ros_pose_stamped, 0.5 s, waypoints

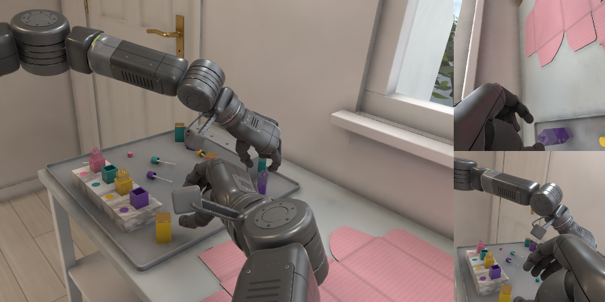R 431 -186 158, -9 71 -70, 66 57 50, 36, tips 15 21 124, 21 72 125, 4 72 125, -12 73 122, -28 75 109. L 680 -103 103, 42 25 -87, -49 87 0, 17, tips 15 -25 124, 15 -70 125, 6 -44 74, -10 -40 66, -21 -40 59. Base. Camera 149 -551 472, 62 65 -44, 74 -68 5
right_pose: {position: {x: 0.4307, y: -0.1856, z: 0.1579}, orientation: {x: -0.309, y: -0.868, z: -0.347, w: 0.173}}
right_gripper: {position: 0.0365}
right_thumb: {thumb_x: 0.0150, thumb_y: 0.0209, thumb_z: 0.1245}
right_index: {index_x: 0.0210, index_y: 0.0723, index_z: 0.1254}
right_middle: {middle_x: 0.0041, middle_y: 0.0723, middle_z: 0.1254}
right_ring: {ring_x: -0.0124, ring_y: 0.0730, ring_z: 0.1217}
right_little: {little_x: -0.0276, little_y: 0.0748, little_z: 0.1094}
left_pose: {position: {x: 0.6800, y: -0.1030, z: 0.1035}, orientation: {x: -0.247, y: 0.935, z: 0.067, w: 0.245}}
left_gripper: {position: 0.0171}
left_thumb: {thumb_x: 0.0152, thumb_y: -0.0245, thumb_z: 0.1242}
left_index: {index_x: 0.0155, index_y: -0.0697, index_z: 0.1255}
left_middle: {middle_x: 0.0061, middle_y: -0.0437, middle_z: 0.0742}
left_ring: {ring_x: -0.0097, ring_y: -0.0403, ring_z: 0.0662}
left_little: {little_x: -0.0215, little_y: -0.0395, little_z: 0.0591}
base: {forward: 0.0000, left: 0.0000, turn_left: 0.000}

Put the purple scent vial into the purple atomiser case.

right_pose: {position: {x: 0.4306, y: -0.1850, z: 0.1584}, orientation: {x: -0.309, y: -0.868, z: -0.347, w: 0.173}}
right_gripper: {position: 0.0366}
right_thumb: {thumb_x: 0.0151, thumb_y: 0.0205, thumb_z: 0.1245}
right_index: {index_x: 0.0209, index_y: 0.0719, index_z: 0.1257}
right_ring: {ring_x: -0.0125, ring_y: 0.0729, ring_z: 0.1218}
right_little: {little_x: -0.0275, little_y: 0.0751, little_z: 0.1094}
left_pose: {position: {x: 0.7042, y: -0.0929, z: 0.0612}, orientation: {x: -0.252, y: 0.933, z: 0.068, w: 0.248}}
left_gripper: {position: 0.0168}
left_thumb: {thumb_x: 0.0154, thumb_y: -0.0250, thumb_z: 0.1242}
left_index: {index_x: 0.0154, index_y: -0.0688, index_z: 0.1254}
left_middle: {middle_x: 0.0057, middle_y: -0.0430, middle_z: 0.0738}
left_ring: {ring_x: -0.0097, ring_y: -0.0403, ring_z: 0.0663}
left_little: {little_x: -0.0213, little_y: -0.0395, little_z: 0.0592}
